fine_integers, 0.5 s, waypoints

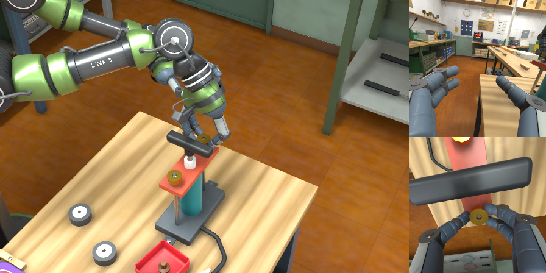R 617 -20 192, 0 0 -100, -91 41 0, 20, tips 0 -19 145, 12 19 146, -12 18 145. L 580 199 150, 94 -34 0, -34 -94 1, 60, tips 0 39 146, 12 -38 146, -12 -38 147. Base. Camera 778 -795 1003, -14 69 -71, 98 20 0
61690,-1987,19209,-17103,26320,48,2015,0,-1894,14471,1152,1853,14568,-1151,1811,14537,58029,19897,14984,20333,-3481,20267,5985,0,3894,14577,1152,-3806,14602,-1152,-3796,14694,0,0,0

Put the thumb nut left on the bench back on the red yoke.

60521,-1452,19131,-17105,26328,50,3094,0,-2698,14480,1151,2567,14613,-1152,2525,14561,58054,19882,14977,20344,-3495,20265,6012,0,3888,14583,1152,-3840,14606,-1152,-3785,14701,-7,8,5
